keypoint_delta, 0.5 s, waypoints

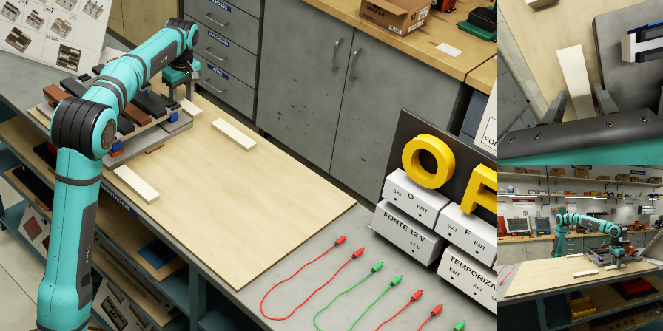R -137 1223 1679, 0 100 0, -72 0 -69, 52. Camera 2119, 3 66 75, 100 -5 0

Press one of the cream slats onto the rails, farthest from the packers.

R499502500463501464538501536
